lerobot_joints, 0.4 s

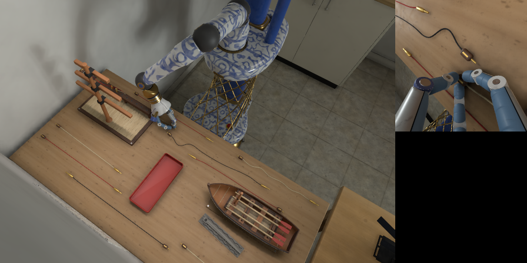R joints -9 66 -39 92 79 74 26, 547 -11 15, 5 57 -82, -7 -82 -57, 11, tips 0 -13 147, 13 4 145, -13 3 145. Torso joints 588. Base. Camera 1043 387 1152, -42 -22 -88, -55 83 6
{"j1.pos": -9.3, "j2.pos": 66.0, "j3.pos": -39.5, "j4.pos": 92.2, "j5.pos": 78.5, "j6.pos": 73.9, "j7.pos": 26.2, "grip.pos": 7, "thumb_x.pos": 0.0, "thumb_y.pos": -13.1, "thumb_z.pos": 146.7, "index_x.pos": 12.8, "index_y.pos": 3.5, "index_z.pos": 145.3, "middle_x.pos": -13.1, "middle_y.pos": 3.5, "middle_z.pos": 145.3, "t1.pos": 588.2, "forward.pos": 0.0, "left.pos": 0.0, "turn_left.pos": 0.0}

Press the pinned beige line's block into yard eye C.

{"j1.pos": -9.5, "j2.pos": 66.0, "j3.pos": -39.4, "j4.pos": 92.4, "j5.pos": 78.5, "j6.pos": 73.7, "j7.pos": 26.3, "grip.pos": 0, "thumb_x.pos": 0.0, "thumb_y.pos": -0.5, "thumb_z.pos": 139.2, "index_x.pos": -4.2, "index_y.pos": -2.5, "index_z.pos": 135.3, "middle_x.pos": 4.9, "middle_y.pos": -2.5, "middle_z.pos": 135.3, "t1.pos": 588.0, "forward.pos": 0.0, "left.pos": 0.0, "turn_left.pos": 0.0}
